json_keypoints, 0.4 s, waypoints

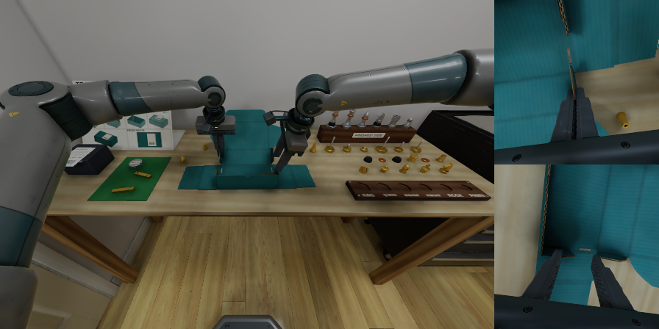R 590 -109 84, 28 14 -95, 96 1 28, 50. L 686 107 50, 20 1 -98, -2 100 1, 2. Base. Head 0 40. Camera 139 0 451, 76 0 -65, 0 -100 0
{"right": {"points": [556.9, -126.0, 197.9, 556.7, -109.2, 74.0, 623.6, -108.7, 93.7]}, "left": {"points": [661.2, 105.3, 167.3, 685.3, 117.8, 49.9, 685.7, 95.5, 49.7]}, "base": [0.0, 0.0, 0.000], "head": [-0.001, 0.701]}

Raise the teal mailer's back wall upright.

{"right": {"points": [557.5, -126.5, 190.7, 558.2, -110.3, 66.8, 625.1, -110.0, 86.9]}, "left": {"points": [600.6, 104.4, 156.1, 665.8, 115.5, 55.5, 666.0, 95.4, 55.4]}, "base": [0.0, 0.1, 0.000], "head": [-0.002, 0.700]}
